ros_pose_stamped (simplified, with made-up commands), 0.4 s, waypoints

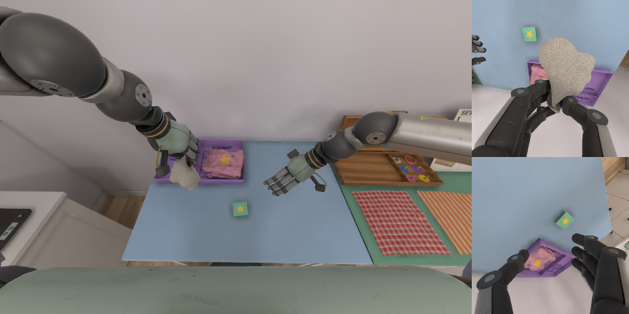R 414 -149 950, 3 53 -85, -75 57 33, 69, tips 0 -44 145, 23 43 147, 0 43 147, -23 43 147. L 415 134 1094, 26 -17 -95, 4 99 -17, 5, tips 0 17 143, 23 2 146, 0 -6 148, -23 7 142. Base. Head 0 52. Camera 130 -1 1451, 62 0 -79, 0 -100 0
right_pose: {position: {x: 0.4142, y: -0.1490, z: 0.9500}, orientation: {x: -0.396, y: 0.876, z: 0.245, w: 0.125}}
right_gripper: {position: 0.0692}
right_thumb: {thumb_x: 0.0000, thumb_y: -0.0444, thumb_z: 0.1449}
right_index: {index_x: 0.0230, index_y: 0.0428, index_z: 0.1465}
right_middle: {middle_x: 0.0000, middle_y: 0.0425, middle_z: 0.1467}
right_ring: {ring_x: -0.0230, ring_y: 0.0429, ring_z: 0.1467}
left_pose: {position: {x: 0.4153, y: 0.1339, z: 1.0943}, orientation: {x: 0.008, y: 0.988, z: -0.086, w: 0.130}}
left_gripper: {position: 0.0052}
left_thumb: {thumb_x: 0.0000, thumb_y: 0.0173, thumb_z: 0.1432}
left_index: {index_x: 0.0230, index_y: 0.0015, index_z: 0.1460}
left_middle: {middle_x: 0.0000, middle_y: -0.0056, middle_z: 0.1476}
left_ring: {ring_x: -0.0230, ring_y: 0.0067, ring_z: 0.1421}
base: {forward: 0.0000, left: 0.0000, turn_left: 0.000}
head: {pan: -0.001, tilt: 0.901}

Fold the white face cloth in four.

right_pose: {position: {x: 0.4120, y: -0.1200, z: 0.9556}, orientation: {x: -0.472, y: 0.806, z: 0.292, w: 0.205}}
right_gripper: {position: 0.0705}
right_thumb: {thumb_x: 0.0000, thumb_y: -0.0451, thumb_z: 0.1449}
right_middle: {middle_x: 0.0000, middle_y: 0.0428, middle_z: 0.1467}
right_ring: {ring_x: -0.0230, ring_y: 0.0430, ring_z: 0.1464}
left_pose: {position: {x: 0.4151, y: 0.1338, z: 1.0945}, orientation: {x: 0.009, y: 0.988, z: -0.085, w: 0.130}}
left_gripper: {position: 0.0005}
left_thumb: {thumb_x: 0.0000, thumb_y: -0.0036, thumb_z: 0.1330}
left_index: {index_x: 0.0230, index_y: 0.0138, index_z: 0.1394}
left_middle: {middle_x: 0.0000, middle_y: 0.0113, middle_z: 0.1398}
left_ring: {ring_x: -0.0230, ring_y: 0.0101, ring_z: 0.1397}
